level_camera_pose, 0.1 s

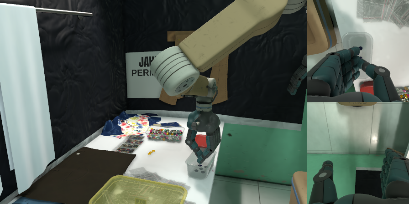R 751 281 1231, 0 100 0, -95 0 31, 156, tips 0 -96 181, 43 93 184, 14 93 184, -14 93 184, -43 93 184. L 185 472 965, 0 100 -1, -89 0 45, 0, tips 0 10 179, 43 -4 183, 14 -4 183, -14 -4 183, -43 -4 183. Camera 542, 0 26 97, 100 2 0
R688570558500600500405500531156t500500500i500500500m500500500r500500500l500500500 L546618491500600499411500545000t500500500i500500500m500500500r500500500l500500500

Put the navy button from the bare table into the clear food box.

Lt500505501i500494500m500494500r500494500l500494500
